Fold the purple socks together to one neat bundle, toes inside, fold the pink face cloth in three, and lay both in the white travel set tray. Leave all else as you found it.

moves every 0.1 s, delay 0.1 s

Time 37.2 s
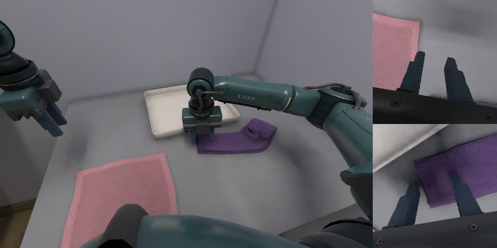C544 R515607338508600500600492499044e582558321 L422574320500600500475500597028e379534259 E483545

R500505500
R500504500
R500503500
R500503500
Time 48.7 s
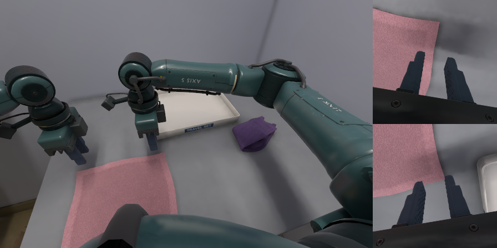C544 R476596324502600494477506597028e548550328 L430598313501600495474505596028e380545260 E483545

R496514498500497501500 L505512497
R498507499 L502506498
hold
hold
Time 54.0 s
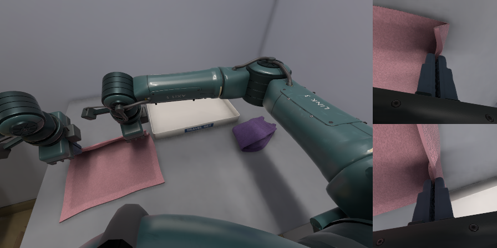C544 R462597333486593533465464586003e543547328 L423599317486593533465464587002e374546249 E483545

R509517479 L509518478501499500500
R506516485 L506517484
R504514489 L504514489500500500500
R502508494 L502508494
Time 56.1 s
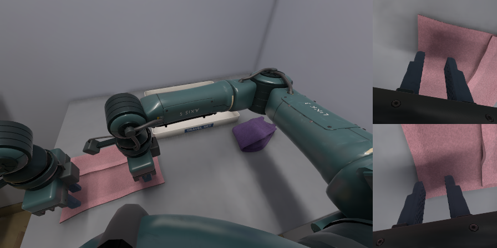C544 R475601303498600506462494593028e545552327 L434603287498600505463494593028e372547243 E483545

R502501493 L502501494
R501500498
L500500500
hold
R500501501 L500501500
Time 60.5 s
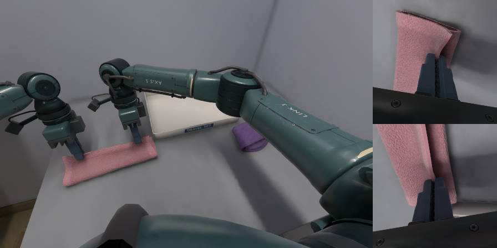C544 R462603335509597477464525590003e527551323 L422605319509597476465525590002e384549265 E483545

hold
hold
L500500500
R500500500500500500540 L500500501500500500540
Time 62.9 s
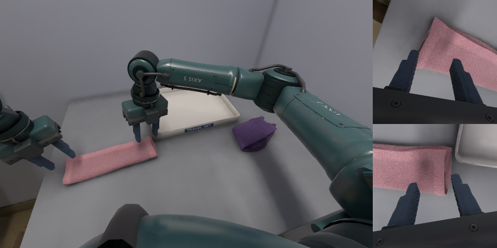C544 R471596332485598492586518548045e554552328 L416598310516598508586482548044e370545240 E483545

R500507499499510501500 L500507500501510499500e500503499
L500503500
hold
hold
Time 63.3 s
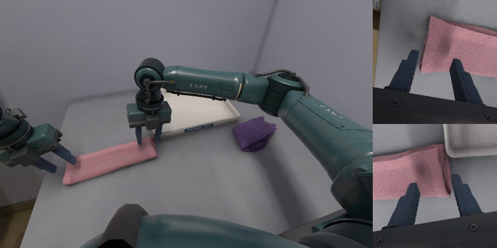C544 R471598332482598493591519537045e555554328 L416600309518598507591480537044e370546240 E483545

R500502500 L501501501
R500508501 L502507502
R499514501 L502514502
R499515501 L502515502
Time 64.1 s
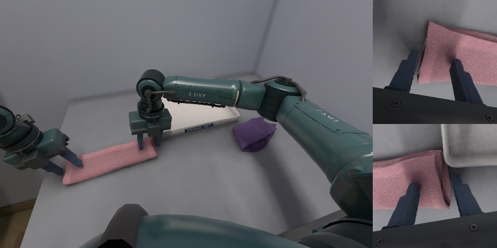C544 R471606332482598493591519537045e555557327 L417607311518598507591481537044e371549241 E483545

R499504500 L501504501500501500500
R500503500 L500503501
R500503500 L500503500
hold
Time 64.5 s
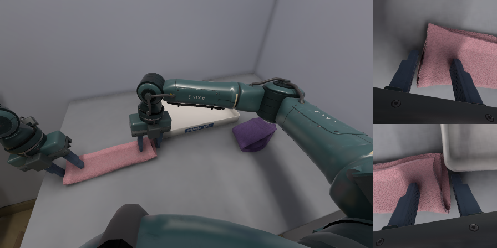C544 R471608332482598493591519537045e554558327 L417608311518598507591481536044e371549241 E483545

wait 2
R500502499
L500502500
R499503499 L501503501
L501503501
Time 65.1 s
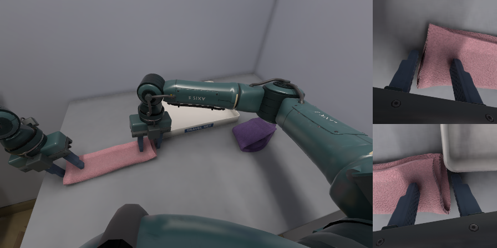C544 R471608332482598493591519537045e554558327 L417609311518598507591481536044e371550242 E483545

R500503499500500500497 L500503500
R500503499500500500496
R499503499499500500510
R499503500499500500503
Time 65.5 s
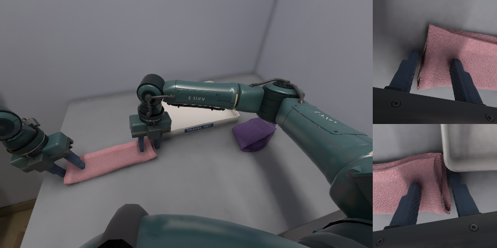C544 R470608332482598493591519537041e554558327 L418609311518598507591481536044e371550242 E483545

R500503500
R503504501500501499500
R500503500
hold
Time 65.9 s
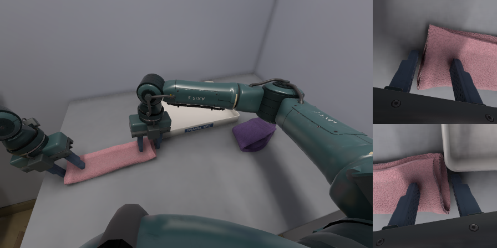C544 R470608332482598493591519537044e554558327 L418609311518598507591481536044e371550242 E483545

hold
R499503500500500500490 L501502500500500500460
R498503499500500500490 L502502501500500500460
R497502499500500500490 L502502501500500500460
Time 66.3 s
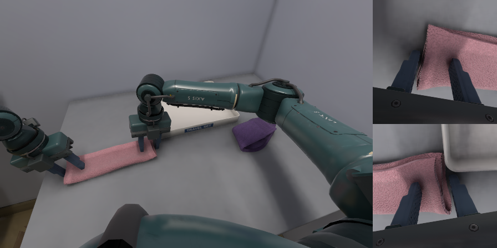C544 R470608332482598493591519537034e554558327 L418610311518598508591480536032e372550242 E483545

R498502499500500500490 L501502500
R498502499500500500490 L500502500
R499503499500500499490 L500503500
R499503500500500499490 L499503500
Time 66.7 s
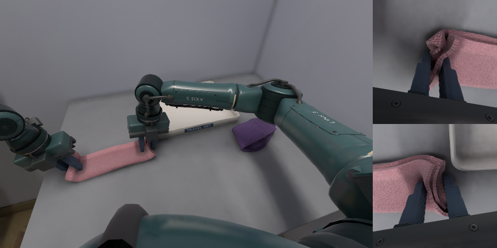C544 R468608331481598493591520537017e553558327 L420609312519598508591480536012e372550243 E483545

R499503500500500499490 L500503500
R500503501500500499492
R502504501500500498494
R502504501500500499494
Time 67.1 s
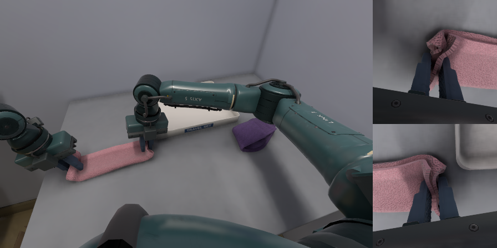C544 R468608331482598493591520537010e552558327 L420609312518598508591480536012e372550243 E483545

R501504501500500499495
R502502501500500499495 L499502500
R504495502 L502494501
R507486504 L506485504
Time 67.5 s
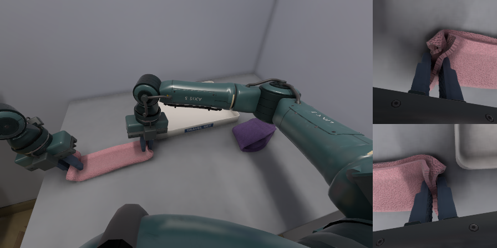C544 R469607331482598493591520537008e553558327 L421608312518598508591480536011e372550244 E483545

R510475507 L511475507499500501500
R514467509 L516468510
R523468513500501500500 L525468515
R531473518 L533472520500501500500
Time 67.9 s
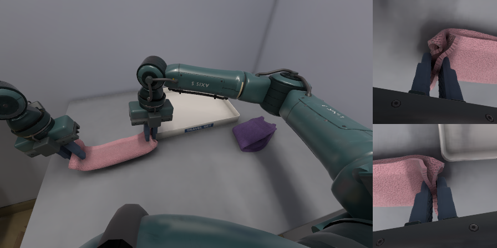C544 R475594335482598494591519536008e558552328 L428596317518598507591481536011e375546252 E483545

R537478522499501500500 L539478523500502500500e522490539
R541483524499502499500 L542483526e527490541
R544488526 L544488527500501500500e531492540
R546493527500501500500 L545492528
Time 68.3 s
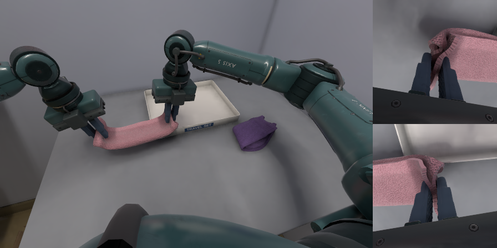C544 R493586345482598493592519535008e572547326 L446587328518598506592481534011e387542269 E483545

R547498526500501500500 L545497528501501500500
R547500526500502500500 L545500527501502500500
R546500527 L545500527
R546500527500502500500 L545500528500501500500
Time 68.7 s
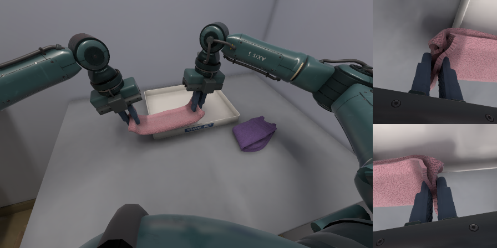C544 R514585357482598494592519533008e586547322 L466586340518598506593481533011e404541284 E483545

R547501526 L545501529500502500500
R547502526 L544502528501502500500e550495520
R544504525500502499500 L542505527503501499500e547497515
R540506523 L540507525504501499500e546500511
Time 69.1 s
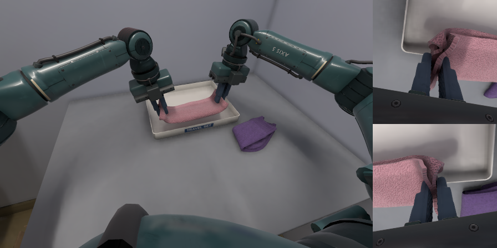C544 R534586369482598494593519531008e593546318 L486587353518598507593480530011e426540293 E483545

R536508520 L535510523504501499500e541502506
R532509518500501500500 L531510521504501498500
R524507513 L523508516503501499500
R515504509 L514505510502500499500
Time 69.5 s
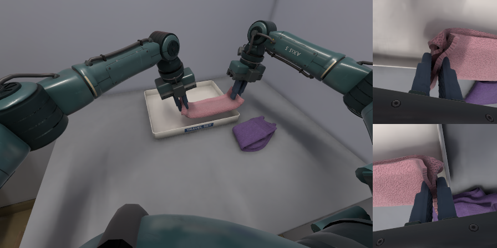C544 R548589376482598494593519530008e596546316 L500591361520597510593478528011e444541295 E483545

R507502504 L506502505502500499500
R501501501500501500500 L501501502
R500500500
hold
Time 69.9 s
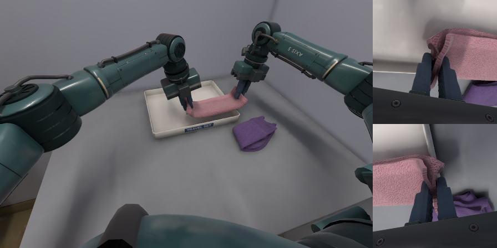C544 R550590377482598494594519529008e596546316 L501592362521597512593476528011e446541295 E483545

hold
hold
R483503497 L483503497498500501500
R468506494500501500500 L467506495496501502500
R465511494 L463511495495501502500
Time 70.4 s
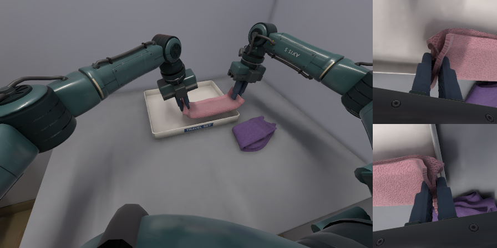C544 R543591376482598494594519529008e594547317 L494593361520598510594478528011e440542295 E483545

R471516495 L470516495496501502500
R482521496 L480521496
R491523498 L487523498499500501500
R496521499 L493521499
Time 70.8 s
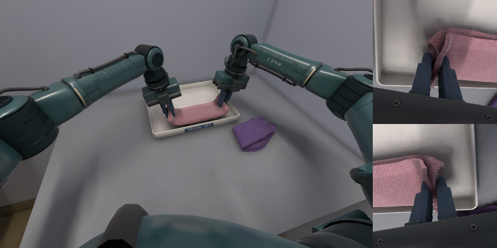C544 R534599375482598494594519529008e590551319 L485601360519598506594481528011e434547294 E483545

R499517500 L496517499e497505498
R500509500 L497510499
hold
R501501500
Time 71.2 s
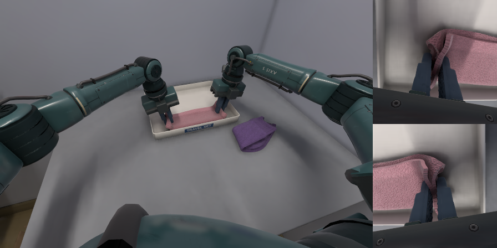C544 R533605375482598494594519529008e589553319 L484607359519598506594481528011e433549293 E483545

hold
R501500500500500500536 L499500500500500501533
R502499501501500498500 L497499500499500502500
R504498501501500496500 L496498499499500504500
R505497502502500494500 L496497498498500506500
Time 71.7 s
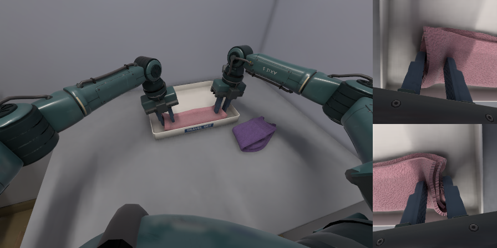C544 R535604375486599496595515529037e589553319 L482606359514599504595485528040e433549294 E483545

R506495502502500493500 L495495498498500507500
R505490502502500493500 L495490498498500507500
R505483501502500493500 L494484498498500507500
R506474499502499494500 L494473497498500507500
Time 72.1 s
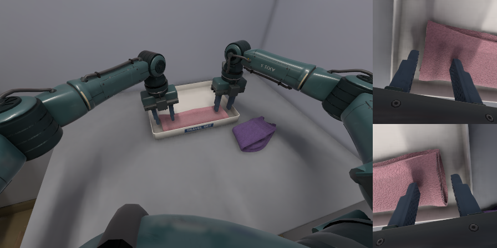C544 R537600375495600499596505529044e588550320 L480602358505600502596495528044e437545294 E483545

R510467496501498496500 L491465495498500505500
R524469488500494499500 L478462488
R537475481499488503500 L464464480500500501500e451481490
R540485479498487505500 L456469475e445482485
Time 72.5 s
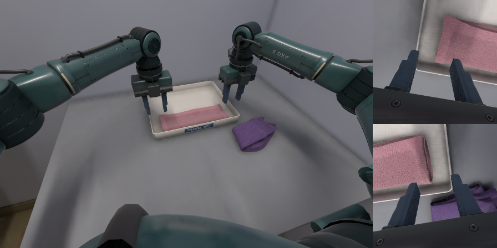C544 R547587370497600499592503539044e597545315 L471586353500600500596500529044e426537293 E483545

R537494480497488504500e531497476 L453476472
R533501483497490503500e525496479 L450482471
R529505485498491503500 L449485471
R526509486498491503500 L449488470
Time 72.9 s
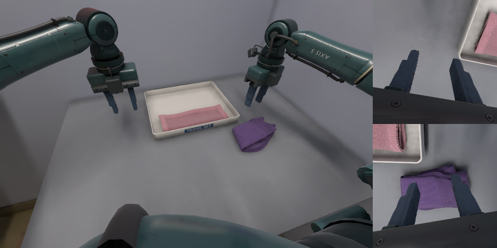C544 R562586362492600495584510553044e610543305 L449577341500600501596500529044e403532283 E483545

R524509488498492503500 L448488471
R518509490498494502500 L447492470
R512509493 L448495470
R508510496499499500500 L450497471
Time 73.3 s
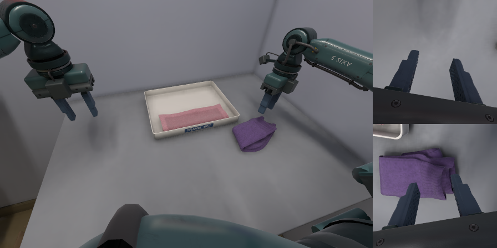C544 R570590358489599492579513560044e615543299 L427573328500600501596500529044e385533267 E483545

R507510497500499500500 L453498473
R505508498500499500500 L462498479e481500470
R503506498500499500500 L472498484e487498477
R502505499 L481499489e492497484
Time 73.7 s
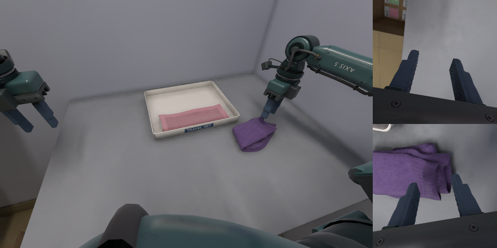C544 R572594357489599492578514561044e616544297 L410572318501600500596499528044e376534253 E483545

R502504499 L487500493e495501490
L493500497e498501496
R500500500 L498500499
hold
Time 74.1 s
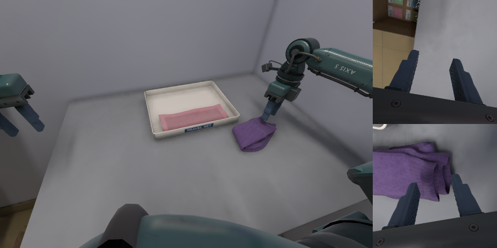C544 R573595357489599492578514561044e616544297 L406572316500600500596500528044e374533250 E483545

hold
R499505498500500500522
R498515495
R499521493
R499520493
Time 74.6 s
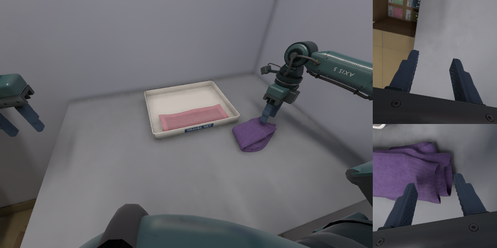C544 R572601355489599492578514561065e617545296 L406572316500600500596500529044e374533250 E483545

R499516496
R499512499
R500508499
R500505499
